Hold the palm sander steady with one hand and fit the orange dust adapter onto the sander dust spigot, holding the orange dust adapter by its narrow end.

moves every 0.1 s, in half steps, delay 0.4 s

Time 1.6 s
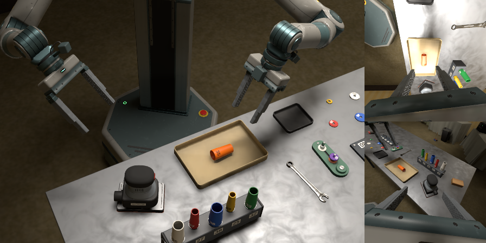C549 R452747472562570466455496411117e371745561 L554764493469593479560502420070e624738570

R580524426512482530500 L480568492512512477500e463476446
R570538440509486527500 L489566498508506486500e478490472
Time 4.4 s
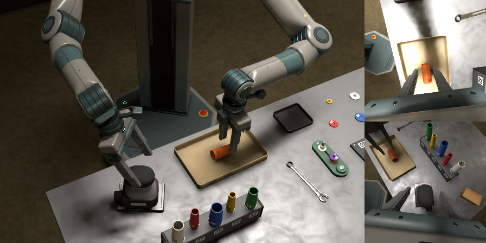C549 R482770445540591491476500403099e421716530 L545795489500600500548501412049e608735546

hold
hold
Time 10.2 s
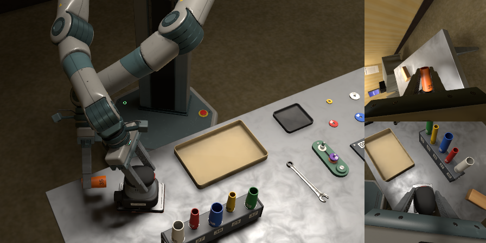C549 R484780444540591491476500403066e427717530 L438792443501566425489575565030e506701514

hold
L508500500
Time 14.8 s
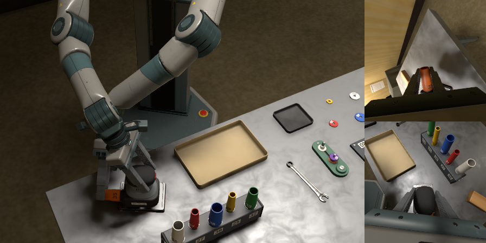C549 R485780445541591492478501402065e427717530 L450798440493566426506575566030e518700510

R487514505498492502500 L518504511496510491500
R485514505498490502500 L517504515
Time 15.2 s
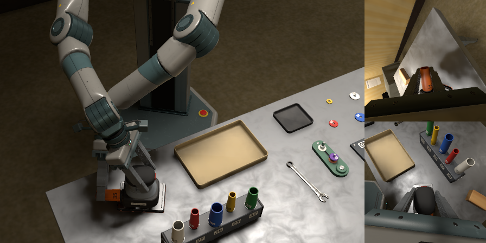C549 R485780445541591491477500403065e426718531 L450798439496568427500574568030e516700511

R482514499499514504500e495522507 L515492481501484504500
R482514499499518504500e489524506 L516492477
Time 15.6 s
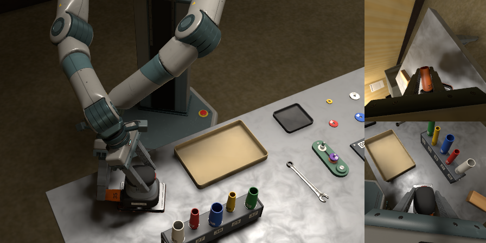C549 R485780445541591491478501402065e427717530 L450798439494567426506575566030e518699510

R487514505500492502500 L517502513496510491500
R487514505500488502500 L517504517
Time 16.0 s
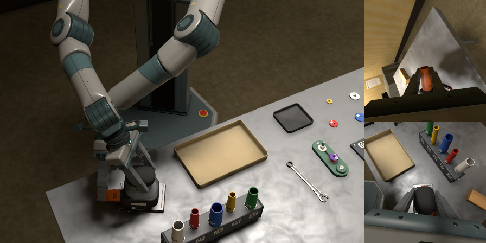C549 R485780444540591490476500403065e427718531 L450798439496568427500573568030e517700510

R482512501499514504500 L515492481501484504500
R482514501499518504500 L514492479
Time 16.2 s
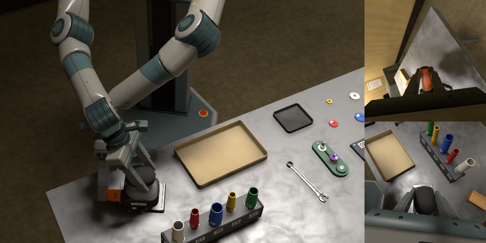C549 R485780444541591491478501403065e427718531 L451798439494567426504574567030e518700510

R482514501499516504500
R484514503498504502500 L516498497497502496500
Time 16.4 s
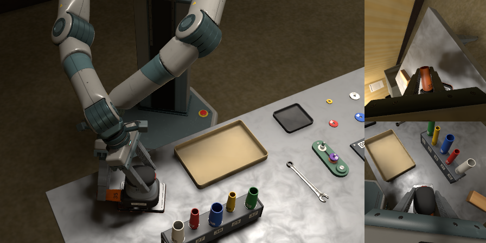C549 R485780445541591492478501402065e428717531 L451798439494567426506574567030e518699510

R485514505500492502500 L517502513494510491500
R485514505500488502500 L517504515
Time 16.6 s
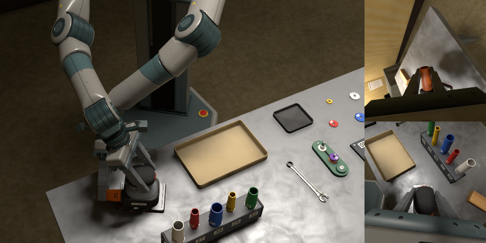C549 R485780445541591491478501402065e427718531 L451798439496568426502574568030e517700510

R485514505498492502500 L515502514497506493500
R484512503499498504500 L513500504499498496500
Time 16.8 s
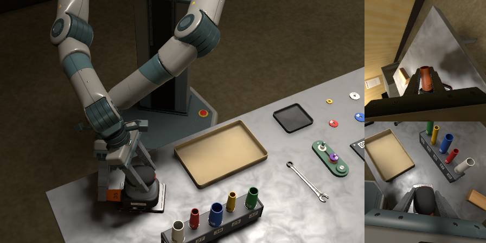C549 R485780444540591490476500403065e427718531 L451798439496568427500573568030e517700510

R484512501499504504500 L512496498500492500500
L511496496
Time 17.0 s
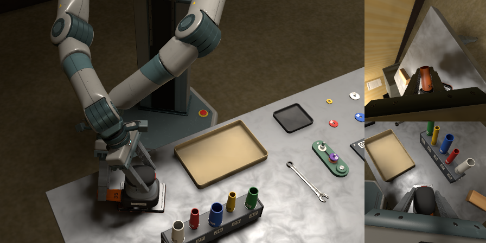C549 R485780445541591492478501403065e427718531 L451798439494567426504574567030e518699510

hold
hold
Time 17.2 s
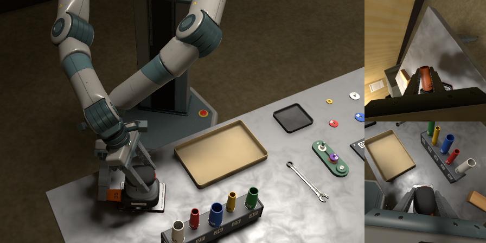C549 R485780445541591492478501402065e427718531 L451798439494567426506574567030e518699510

hold
R486512501
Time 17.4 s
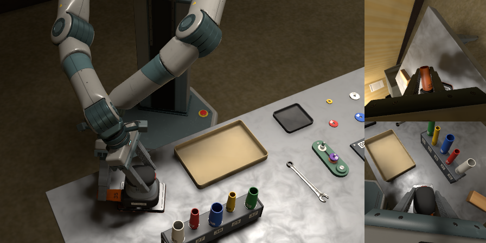C549 R485780445541591492478501402065e427718531 L451798439494567426505574567030e518699510

hold
R486512503498506502500 L511496496
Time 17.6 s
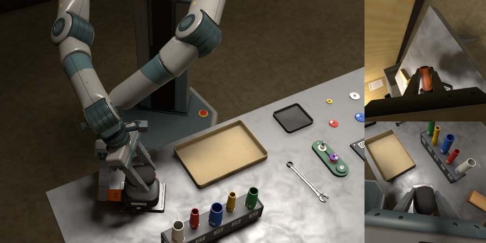C549 R485780445541591492478501402065e427717531 L451798439494567426504574567030e518699510

R488514502498508502500 L513496492500490500500
R488514502500512500500 L515494485500486502500
R490514502 L515492485
R490514502500510500500 L516494487
R491514504500500500500 L514498501495502497500
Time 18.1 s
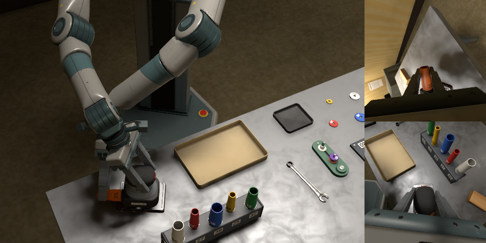C549 R485780445541591492478501402065e428717530 L451798439495567426504574567030e518699510

R489514504500490502500 L515502515495510493500
R489514504500488502500 L516504519496512491500
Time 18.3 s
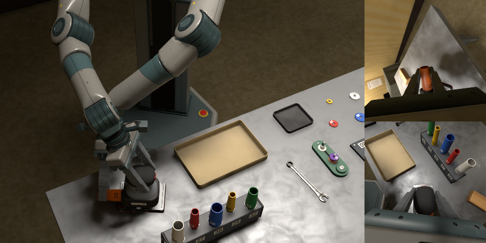C549 R485780445541591492478501402065e427717531 L451798439496567426502574567030e517700510

L515502515499506492500
R487514505498496502500 L514500508499498496500
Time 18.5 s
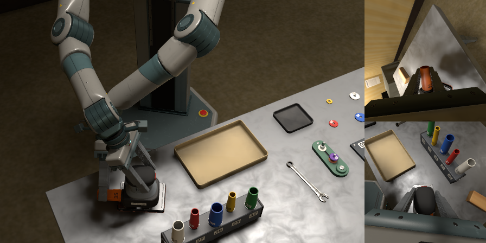C549 R485780445542591491478501402065e427718531 L452798439497568427500573568030e517700510

R486514503498504502500 L510498498500492500500
R488512502 L505498495500490502500
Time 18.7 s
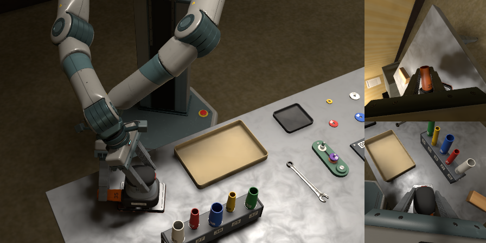C549 R485780445542591492478501402065e428717531 L452798439495567426502574567030e518699510

R492510501 L501498496501494504500
R494510501 L499498496
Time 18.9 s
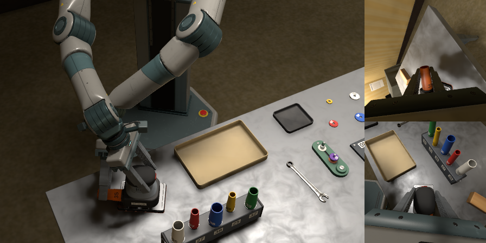C549 R486780445542590493480502402065e429716530 L452798440494567426506575566030e518699510

R498510502 L496498499501500504500
R500510502 L494498499
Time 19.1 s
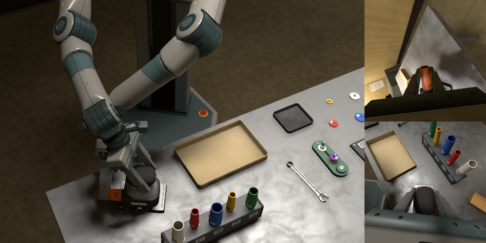C549 R486780445542590493480502402065e429716530 L452798440494567426506575566030e518699510

hold
hold
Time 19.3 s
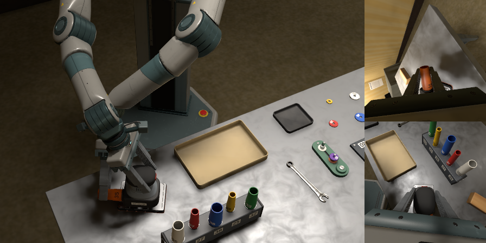C549 R486780445542590493480502402065e429716530 L452798440495567426504574567030e518699510

hold
hold
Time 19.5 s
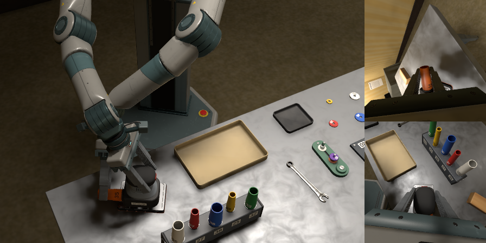C549 R486780445542591493480502402065e429716530 L452798440495567426503574567030e518699510

R500510502498504500527 L494498499499502504514
hold
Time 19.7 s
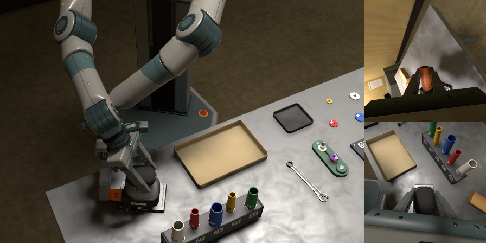C549 R486780445542591493480502402065e430716530 L452798440495567426503574567030e518699510

L494498499
hold
R497490507498502500503 L500492508500500500500
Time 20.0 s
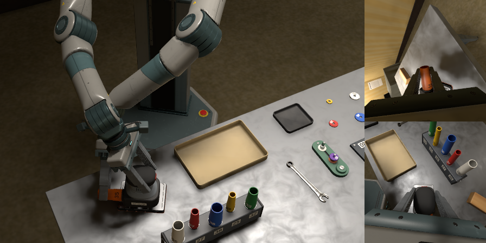C549 R486780445542591493480502402065e430716530 L452798440495567426503574567030e518699510

R495478507 L501484518
R487456507500500500508 L498470535500500500508
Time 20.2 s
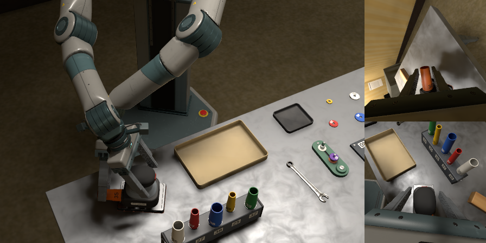C549 R486782445541591493479502402092e430717530 L451798439494567426503574567044e518699510

R479428508500500500500 L494450554
R473402509500500500505 L479436571500500500509
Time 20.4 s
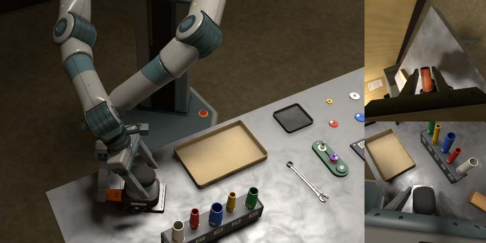C549 R486782444541591492479502402092e429717530 L451798439493567426502574567044e518699510

R470386512 L458430581
R470384512500500500503e470462491 L446432579500498498507
